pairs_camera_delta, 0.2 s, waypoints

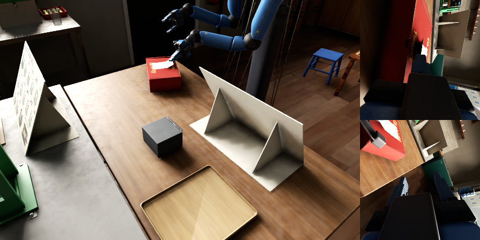R -80 -573 1478, -60 66 -46, -38 -74 -56, 60. L -44 -328 1335, -62 71 -34, -42 -66 -62, 0. Base. Camera 676, 0 -78 -63

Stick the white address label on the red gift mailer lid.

R: position x=+0 y=+0 z=+0 | L: position x=+0 y=+1 z=+0 grip=-1 | base forward=+0 left=+0 turn_left=+0.0
